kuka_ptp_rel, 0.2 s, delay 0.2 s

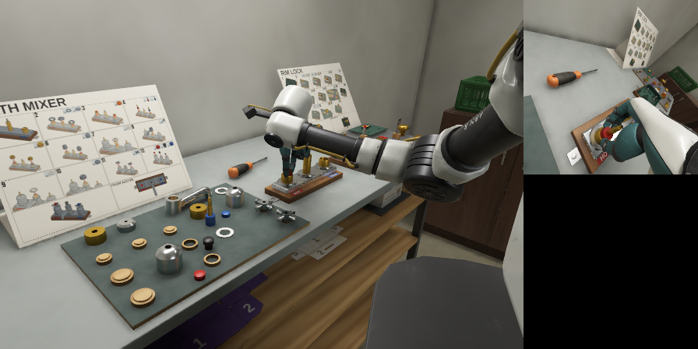R joints 14 47 85 9 -88 77, 423 -620 73, 3 -2 -100, 13 -99 2, 16, tips 16 30 124, 24 61 126, 6 61 124, -10 43 56, -22 42 51. Torso joints 352. Base. Camera 165 221 434, 34 -85 -39, -93 -37 2

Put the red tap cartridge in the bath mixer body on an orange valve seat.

GRIP(23.8)
SET_thumb({thumb_x 0.0, thumb_y -1.6, thumb_z 0.1})
SET_index({index_x 0.2, index_y 1.8, index_z -0.1})
SET_middle({middle_x 0.0, middle_y 1.5, middle_z 0.0})
